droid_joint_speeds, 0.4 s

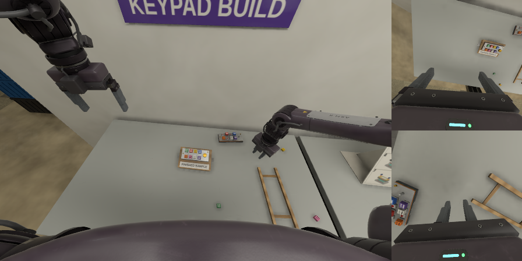R joints 96 55 -125 94 -59 1 5, 470 -333 68, 0 0 -100, -84 -54 0, 30. L joints -17 141 35 108 -78 48 137, 432 275 431, 0 0 -100, 0 -100 0, 110. Torso joints 850. Base. Head 0 51. Camera 132 0 695, 62 0 -78, 0 -100 0

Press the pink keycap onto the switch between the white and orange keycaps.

[0.02, 0.67, 0.04, 0.42, -0.12, -0.24, -1.04, 0.73, 0.01, 0.02, 0.00, -0.03, -0.02, 0.03, -0.03, 0.00, -0.011, 0.000, 0.000, 0.000, 0.00, 0.00]
